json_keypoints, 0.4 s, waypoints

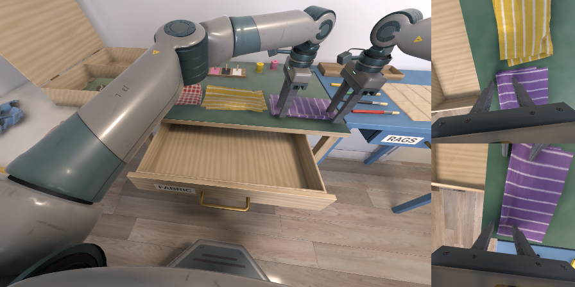R 633 -364 825, 0 0 -100, 100 0 0, 50. L 643 -180 825, 0 0 -100, 100 0 0, 50. Base. Camera 133 7 1192, 64 8 -76, 12 -99 0
{"right": {"points": [633.4, -364.0, 945.4, 598.3, -364.3, 825.4, 668.5, -364.3, 825.4]}, "left": {"points": [642.3, -179.9, 945.2, 677.7, -180.3, 825.3, 607.7, -180.4, 825.1]}, "base": [0.0, 0.0, 0.000]}

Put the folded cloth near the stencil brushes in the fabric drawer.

{"right": {"points": [634.2, -364.0, 933.3, 599.1, -364.1, 813.3, 669.3, -364.2, 813.3]}, "left": {"points": [641.7, -180.6, 933.0, 677.0, -181.1, 813.1, 607.0, -181.1, 812.9]}, "base": [-0.2, 0.0, 0.000]}
